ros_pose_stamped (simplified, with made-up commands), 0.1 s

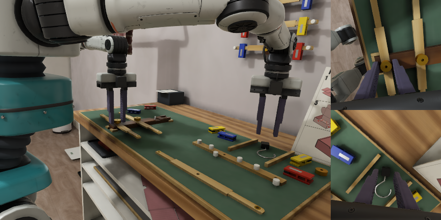R 540 -492 67, 5 2 -100, 32 -95 0, 36. L 334 -34 47, 0 0 -100, 96 -28 0, 33. Base. Camera -180 -663 279, 76 61 -23, 63 -78 4
right_pose: {position: {x: 0.5403, y: -0.4915, z: 0.0673}, orientation: {x: -0.987, y: -0.161, z: -0.026, w: 0.006}}
right_gripper: {position: 0.0363}
left_pose: {position: {x: 0.3340, y: -0.0337, z: 0.0471}, orientation: {x: -0.801, y: -0.599, z: -0.002, w: 0.000}}
left_gripper: {position: 0.0325}
base: {forward: 0.0000, left: 0.0000, turn_left: 0.000}

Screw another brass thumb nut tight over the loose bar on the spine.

right_pose: {position: {x: 0.5404, y: -0.4913, z: 0.0673}, orientation: {x: -0.987, y: -0.161, z: -0.026, w: 0.006}}
left_pose: {position: {x: 0.3341, y: -0.0341, z: 0.0473}, orientation: {x: -0.637, y: -0.771, z: -0.002, w: 0.001}}
base: {forward: -0.0002, left: 0.0000, turn_left: 0.000}
